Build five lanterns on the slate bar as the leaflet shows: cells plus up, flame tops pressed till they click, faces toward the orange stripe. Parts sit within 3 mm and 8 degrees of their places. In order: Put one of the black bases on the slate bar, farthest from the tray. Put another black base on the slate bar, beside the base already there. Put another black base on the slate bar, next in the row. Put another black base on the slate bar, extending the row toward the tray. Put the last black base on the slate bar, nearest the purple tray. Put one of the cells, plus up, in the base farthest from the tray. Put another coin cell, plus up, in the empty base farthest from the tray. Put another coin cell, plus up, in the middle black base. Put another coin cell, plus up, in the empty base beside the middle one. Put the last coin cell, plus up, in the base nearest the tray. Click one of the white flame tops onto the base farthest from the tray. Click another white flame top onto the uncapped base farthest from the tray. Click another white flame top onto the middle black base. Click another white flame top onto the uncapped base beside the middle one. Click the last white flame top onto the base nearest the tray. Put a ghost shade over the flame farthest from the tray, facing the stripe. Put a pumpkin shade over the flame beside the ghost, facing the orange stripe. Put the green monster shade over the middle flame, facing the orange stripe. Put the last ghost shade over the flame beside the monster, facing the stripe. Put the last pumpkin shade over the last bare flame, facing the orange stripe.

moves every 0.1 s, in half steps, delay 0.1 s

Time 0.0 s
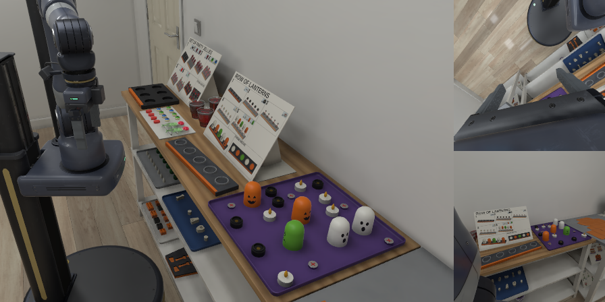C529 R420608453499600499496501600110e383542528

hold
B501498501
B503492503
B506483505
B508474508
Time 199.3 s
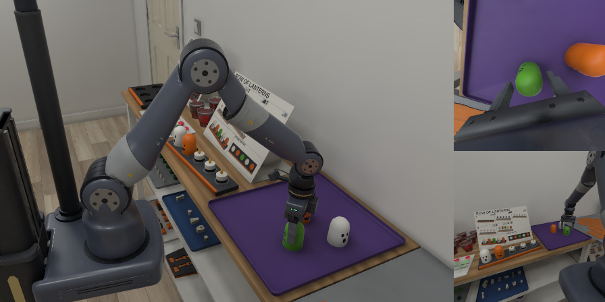C529 R550677450500600499540501592072e489561443

R497498499499500498476
hold
hold
hold
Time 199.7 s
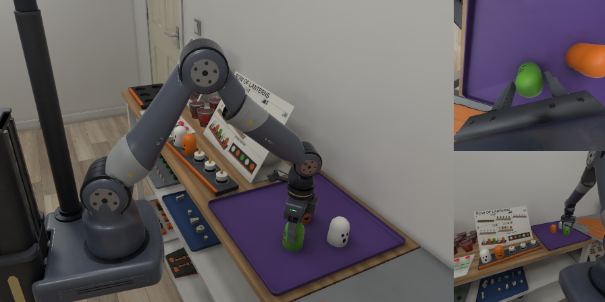C529 R550677450501600499540501592059e489561443

hold
hold
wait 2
R500482500
R497462504
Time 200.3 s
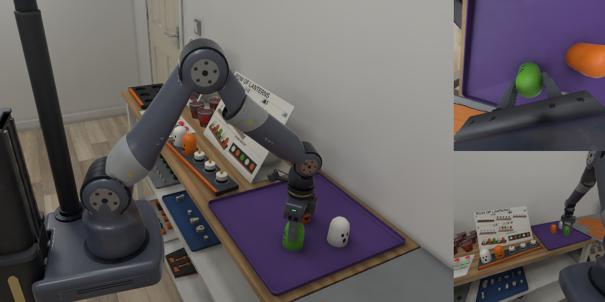C529 R550677450501600499540501592051e489561443

R487440515500498500500
R477426531500496500500
R464428553500494500500
R452440570501490502500
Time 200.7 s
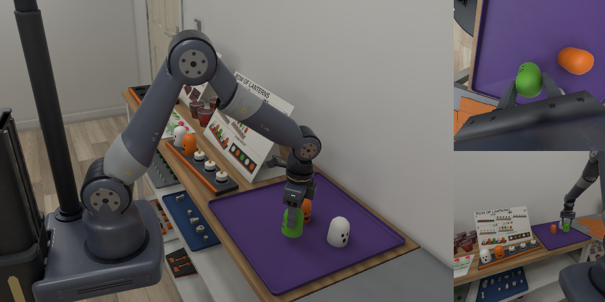C529 R548665453501600499539501592051e481556444

R443454579501486502500
R440466583500486500500
R439476585502486499500
R438482586503486501500
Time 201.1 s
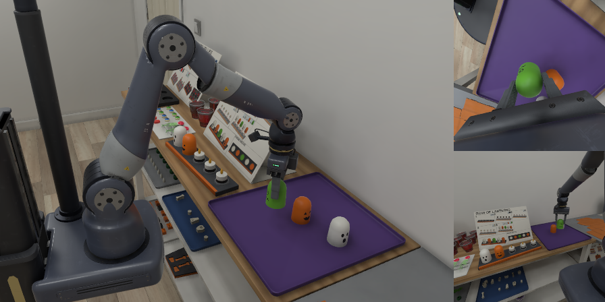C529 R535654473501600499529501596051e467549450

R438486588501486502500
R438492588501486502500
R438494588500484500500
R438496586500484500500
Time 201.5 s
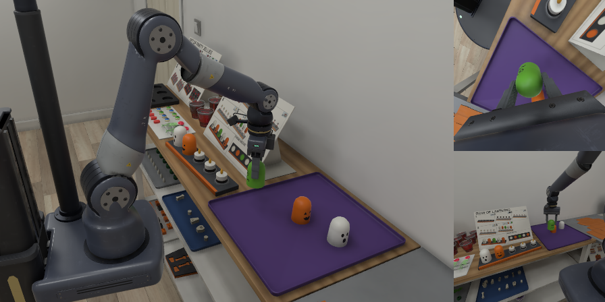C529 R522652492501600499518501598051e461548456

R439498585503486501500
R438498588503486501500
R438500588501486502500
R438502588500486500500
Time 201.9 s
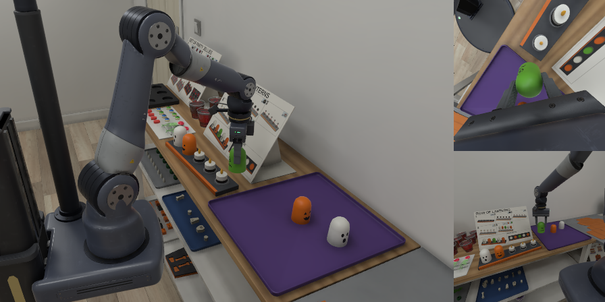C529 R510652509501600499509500600051e458548460

R439502585500486500500
R438502586503484501500
R438504586503486501500
R438506584501486502500
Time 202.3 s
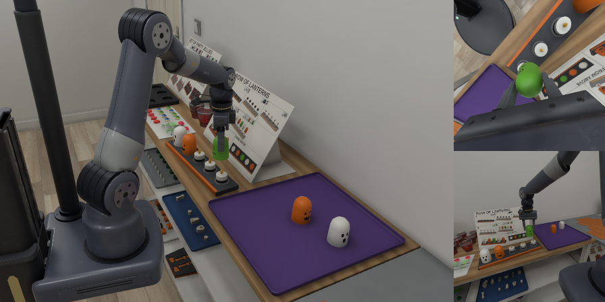C529 R497652528501600499498501600051e455551469

R440508583501490502500
R445508578500494500500
R455510562
R466512544503498501500
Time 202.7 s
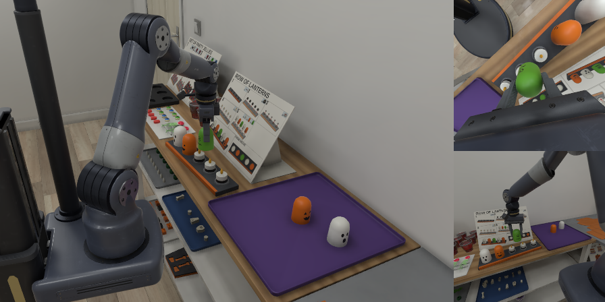C529 R484654547501600499490501600051e453555480

R479512526
R487510515
R495510507500500500500
R498508501
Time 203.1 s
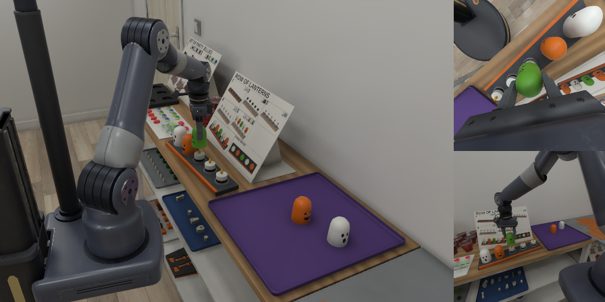C529 R478657554501600500489500599051e452558486

hold
hold
hold
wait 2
R501512497
